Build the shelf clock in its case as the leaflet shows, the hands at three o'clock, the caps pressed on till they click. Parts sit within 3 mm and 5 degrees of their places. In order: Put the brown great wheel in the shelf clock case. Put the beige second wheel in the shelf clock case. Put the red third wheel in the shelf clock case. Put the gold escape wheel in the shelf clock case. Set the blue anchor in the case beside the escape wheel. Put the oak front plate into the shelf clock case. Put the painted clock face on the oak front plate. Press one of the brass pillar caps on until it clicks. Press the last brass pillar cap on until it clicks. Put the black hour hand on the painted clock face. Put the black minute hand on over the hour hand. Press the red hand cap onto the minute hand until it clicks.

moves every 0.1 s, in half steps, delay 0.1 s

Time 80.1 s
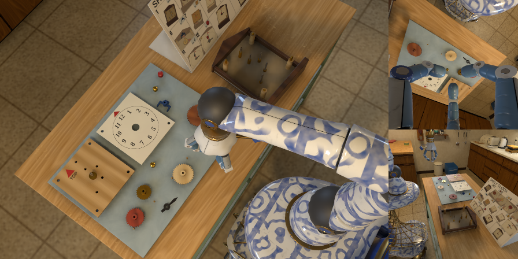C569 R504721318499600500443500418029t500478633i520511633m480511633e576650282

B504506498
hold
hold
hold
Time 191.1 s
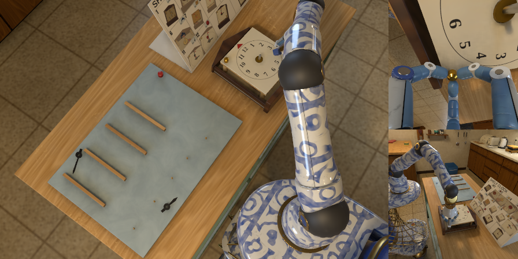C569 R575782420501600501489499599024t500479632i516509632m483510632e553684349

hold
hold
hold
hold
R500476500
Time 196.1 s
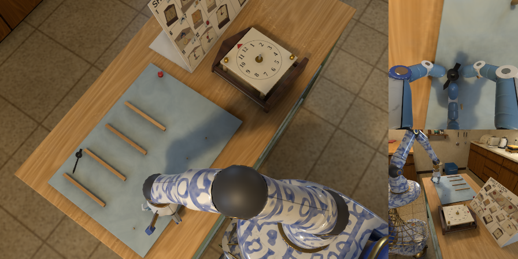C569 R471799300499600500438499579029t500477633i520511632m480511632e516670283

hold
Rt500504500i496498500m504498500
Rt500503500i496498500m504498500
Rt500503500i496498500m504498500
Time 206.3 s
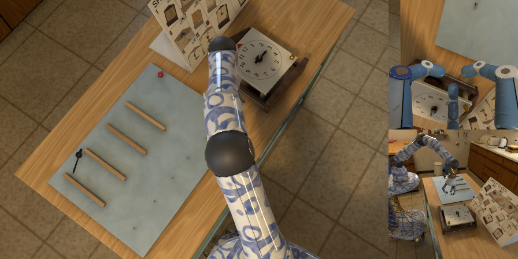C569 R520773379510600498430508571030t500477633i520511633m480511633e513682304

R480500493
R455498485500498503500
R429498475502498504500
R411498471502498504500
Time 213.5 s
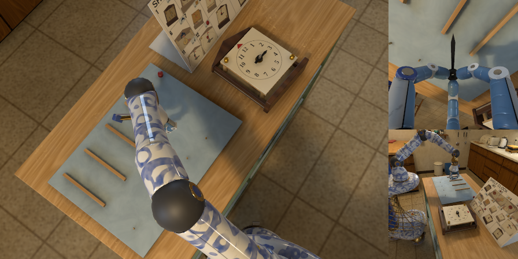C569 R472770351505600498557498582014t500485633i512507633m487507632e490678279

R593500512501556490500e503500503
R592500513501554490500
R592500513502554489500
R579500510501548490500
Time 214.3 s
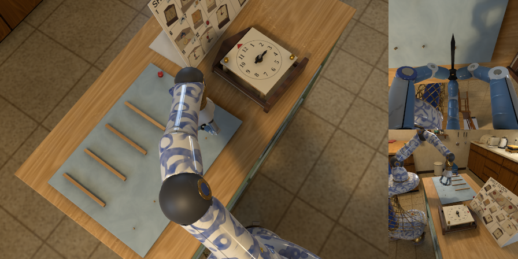C569 R501770354512599494593491534014t500485633i512507633m487507632e492678282

R500498500500500497500
Rt500505497
hold
B500499500
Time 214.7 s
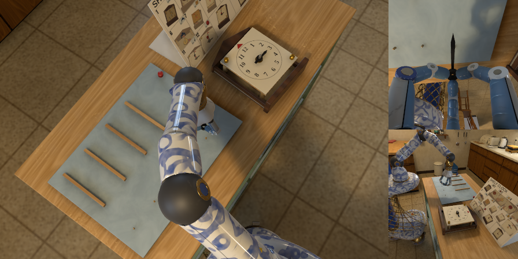C569 R501770354513599494593489534014t500484632i512507633m487507632e492678282

B500493500
B500484500
B499475500
B499468499
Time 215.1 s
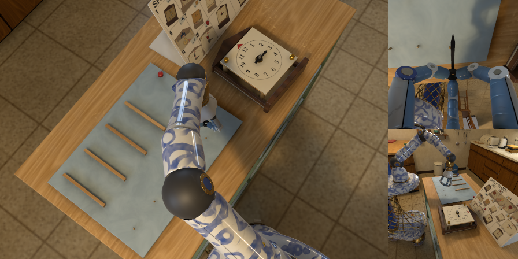C569 R505770359514599494593489534014t500484632i512507633m487507632e496678287

R500500500 B499462499
B499456499
B499451499
R502500501 B499447500
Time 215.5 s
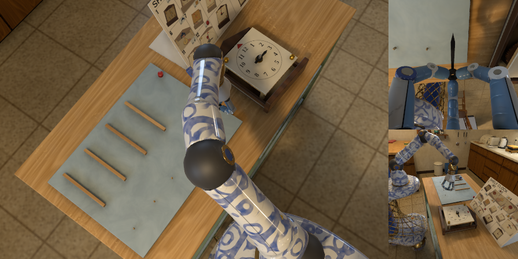C569 R517770374513599494593489534014t500484632i512507633m487507632e507678302

B499444500
B499444499
B499444499
B499446499
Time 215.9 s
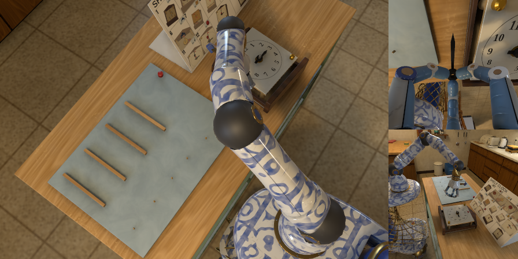C569 R531770394513599494593489534014t500484632i512507633m487507632e521678323

B499449499
B499453499
B499458500
B499465500
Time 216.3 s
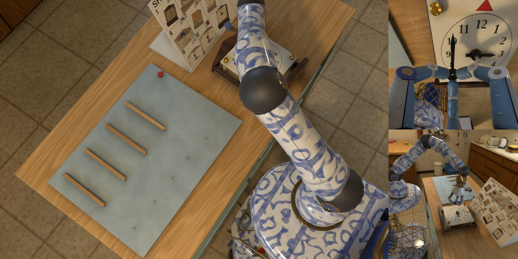C569 R544770411513599494594490534014t500484632i512507633m487507632e534678339

B500472499
B500480499
B500489500
Ri494495496
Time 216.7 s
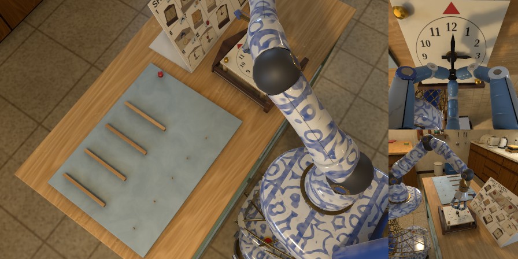C569 R550770419513599494594490534014t500484632i512507633m487507632e539678347

hold
hold
hold
R500512497498498499500
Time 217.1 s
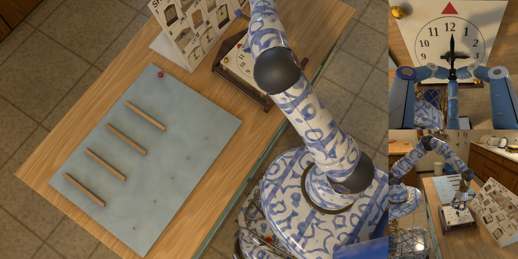C569 R549770419513599494594489534014t500484633i513506633m487507632e539678347

R498524496
R498518499
hold
hold
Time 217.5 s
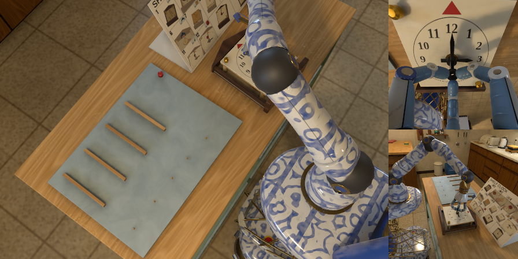C569 R549773418514599493593489535014t500484633i513506633m487507632e538680348

R500500500506500502500
R498502499510502506500
R497500497512502508500
R498500499512500505500
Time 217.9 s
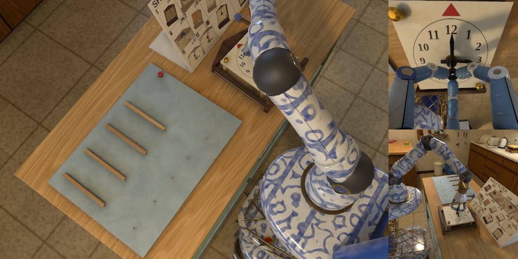C569 R549774418510599499594490533014t500484633i513506633m487507632e539677345

hold
hold
hold
R500502500502502504500
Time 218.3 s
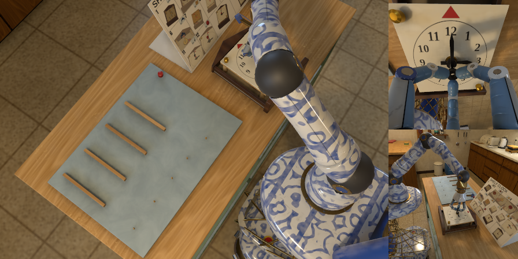C569 R549774419510599502594490533014t500484633i513506633m487507632e539676344

R500506500503502505500i493495495m505495495
R500508500502502504500
R498512499
R501516498
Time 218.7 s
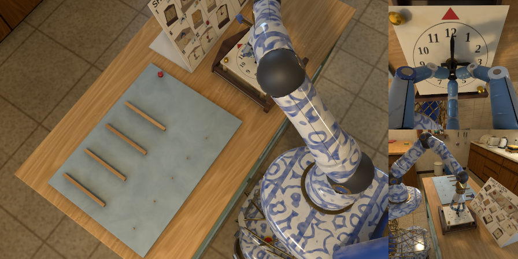C569 R548776419507600503595492532014t500484633i513506633m487507632e540676344

R501518498
R501518498t500507496i492495494m507495495
R501514498t500508495i491494493
Ri490494493m509494494
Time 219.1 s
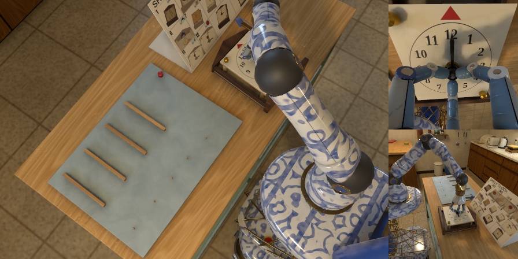C569 R548779419507600503595492532014t500484633i513506633m487506632e539677345

hold
Ri490494492
hold
Rt500506496i492495494m506495495
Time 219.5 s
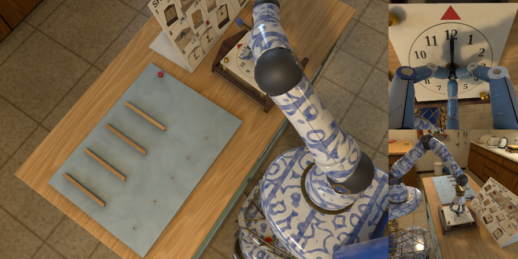C569 R549779419507600503595492532014t500484633i513506633m487506632e539677345

Rt500502499i497498499m502498499
Rt500499500i501500500m499500500
Rt500498500i501501500m499501500
Rt500497500i502501500m498502500
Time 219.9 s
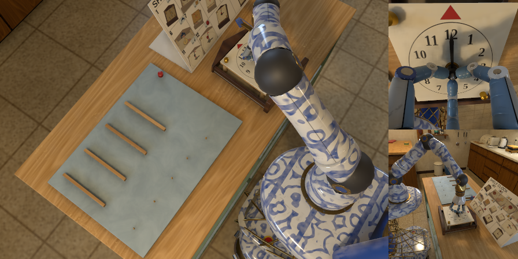C569 R549779418507600503595492531015t500483633i514506633m487506632e539677345

Rt500497500i502502500m497502500
Rt500495500i506504500m495503500
Ri506504500m495503500
hold
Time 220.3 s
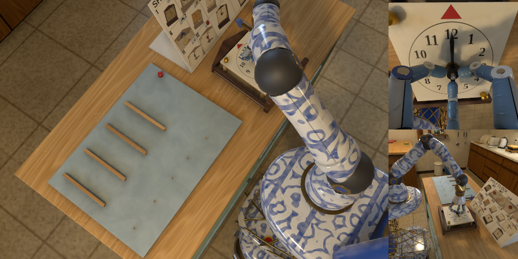C569 R549779418507600503595492532026t500478633i518509633m482509632e539677345

Ri502502500m498502501
hold
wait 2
R500480500
R496460499
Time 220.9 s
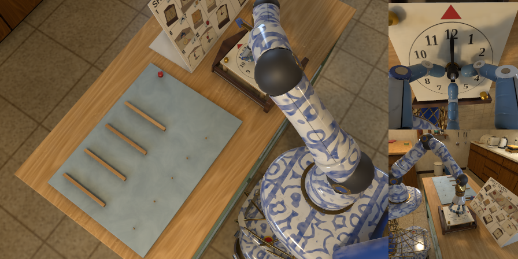C569 R549779418507600503595492532030t500477633i520511633m480511633e540676345

R472458489500494500500
R446468480499488502500
R421482471499484502500
R410492467499480502500
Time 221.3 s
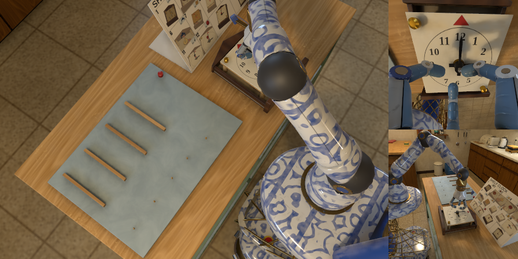C569 R540771415506600504593493537030t500477633i520511633m480511633e539674339

R405498463497480503500
R405500463497480503500
R404500464499480504500
R405500463499480504500
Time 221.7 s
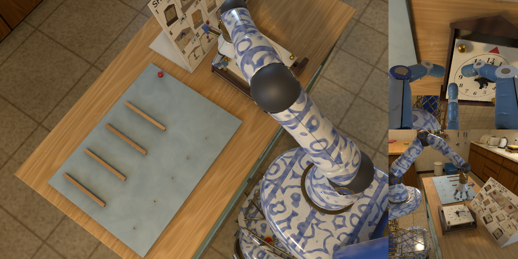C569 R519770408504600503586495551030t500477633i520511633m480511633e535675333

R407500464499480504500e474516478
R404502467499478504500
R403506474499478504500
R404512485500480503500
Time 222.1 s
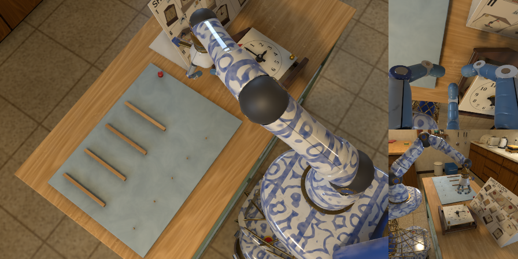C569 R497771400501600503577497564030t500477633i520511633m480511633e529680330

R404520501500486503500
R406530519500494503500
R413538539500498503500
R423546549
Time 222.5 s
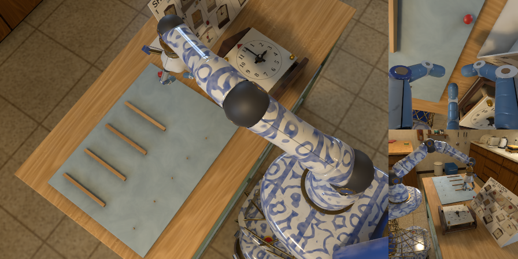C569 R477776402500600503571498571030t500477633i520511633m480511633e521695337

R441554552
R455560548
R477554536
R494542522
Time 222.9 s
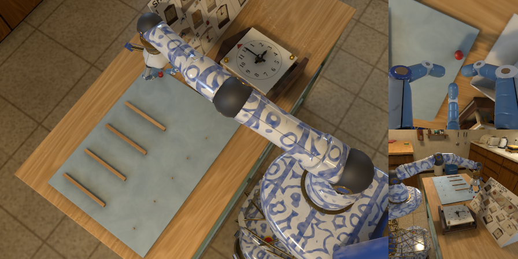C569 R465788411501600503570498571030t500477633i520511633m480511633e519716351

R501520511
hold
hold
hold
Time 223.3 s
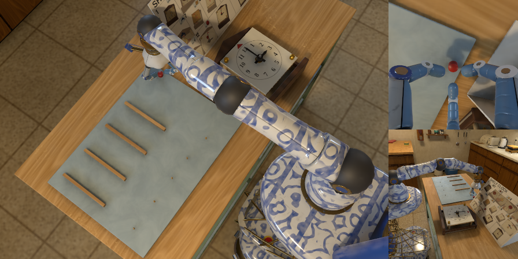C569 R464792413500600503570498571030t500477633i520511633m480511633e519717352

hold
hold
R499514502
R499528502499500502500
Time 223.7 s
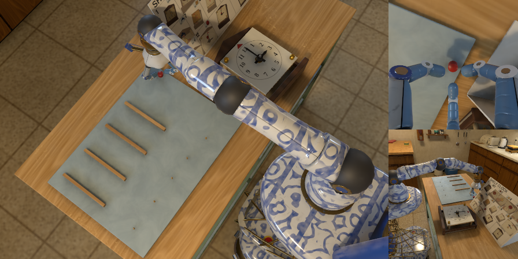C569 R464793414499600503570498571030t500477633i520511633m480511633e519718353

R499532502
R500528500
R500516500
hold
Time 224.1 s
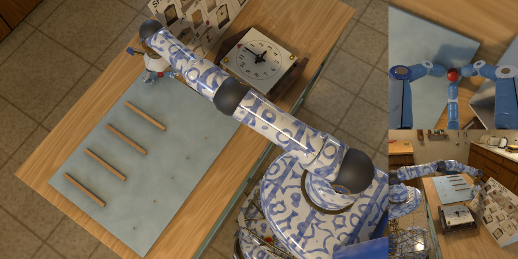C569 R464799414499600502570499571030t500477633i520511633m480511633e519721353

R500500500
hold
Rt500504500i497499500m503499500
Rt500506500i495498500m505498500
Rm505497500
Rt500504500i495497500m505497500
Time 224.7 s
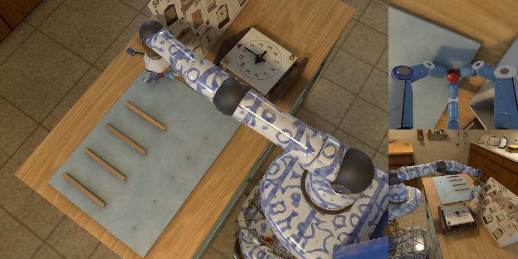C569 R464799414499600502570499571022t500481633i517510633m483510633e519721353

Rt500504500i495497500m505497500
Ri495497500m505497500
Rt500501499i497498498m503498498
Rt500504495i492495493m508495493
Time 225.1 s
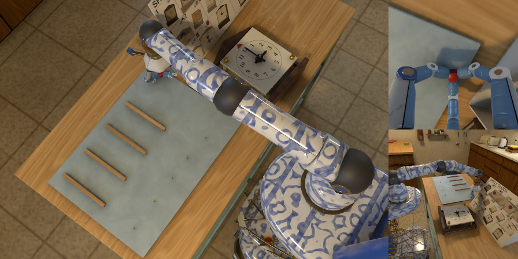C569 R464799414499600503570499571015t500484633i514508634m487508634e519721353

Rt500508493i488493489m512493489
Rt500509494i487493490m513493490
hold
hold
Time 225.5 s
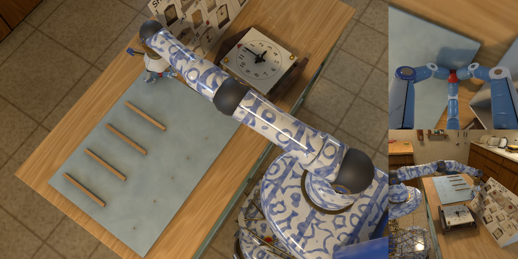C569 R464799414499600502570499571013t500485631i513507632m488507632e519721353

R501490498m512494492
R500476497
R499460492
R502444483
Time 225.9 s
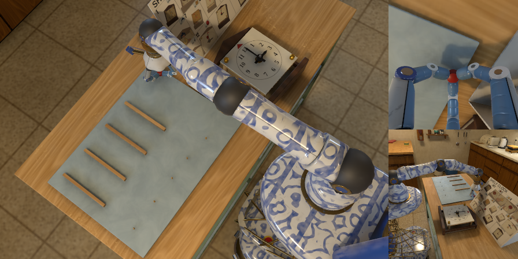C569 R464794413499600503570499571013t500485631i513507632m488507632e519717352

R519430469
R542424457e502398433
R563430452
R579442452
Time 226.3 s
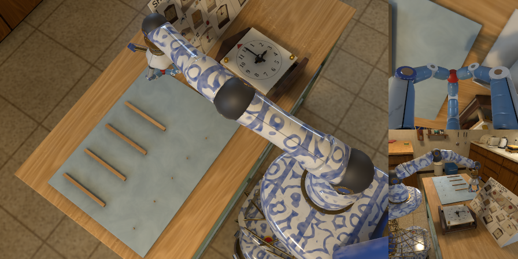C569 R472779405498600503571500571013t500485631i513507632m488507632e520697339

R591454462500498497500
R599464477
R605476498
R606484515
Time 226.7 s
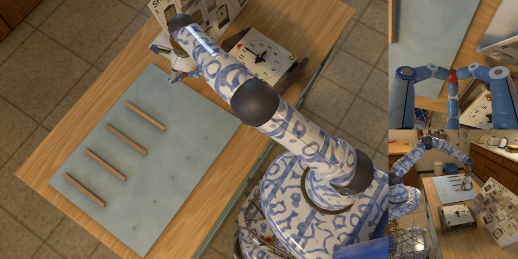C569 R493771400498600503570499571013t500485631i513507632m488507632e530679330

R604492530501500498500
R605498538
R603500540
R602498538e530486523
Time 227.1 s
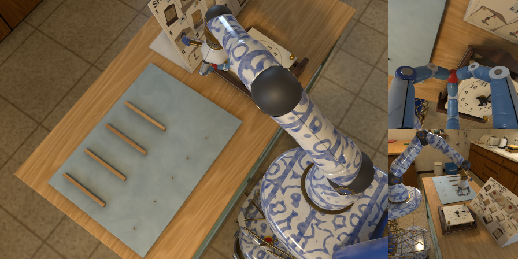C569 R516770407498600504570499571013t500485631i513507632m488507632e539672334

R602498538e529488525
R599500538502500501500e530490529
R596504539
R589508535
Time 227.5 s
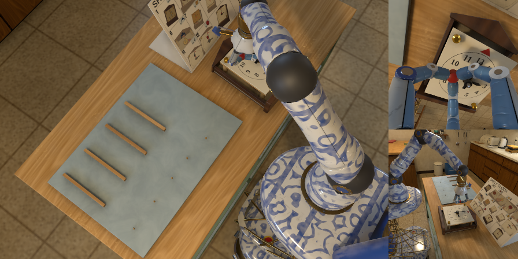C569 R538770415497600505570499571013t500485631i513507632m488507632e546669340

R566514525501502498500
R542518515
R519512506501500498500
R504502501
